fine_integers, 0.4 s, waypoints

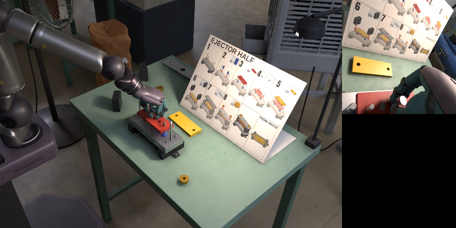R 423 -302 112, 2 -5 -100, 81 -59 5, 2, tips 15 38 123, 24 53 125, 6 56 125, -10 42 58, -22 41 53. Base. Camera -164 -1069 918, 50 58 -64, 76 -65 0
42261,-30211,11246,27557,13954,-27,196,1485,3762,12330,2361,5266,12451,647,5649,12451,-1023,4191,5789,-2182,4137,5264,0,0,0

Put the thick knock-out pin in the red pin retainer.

42221,-30057,11119,27126,13741,-63,0,1497,4087,12233,2311,5117,12364,620,5343,12304,-1063,4209,5817,-2120,4065,5337,-7,-15,1
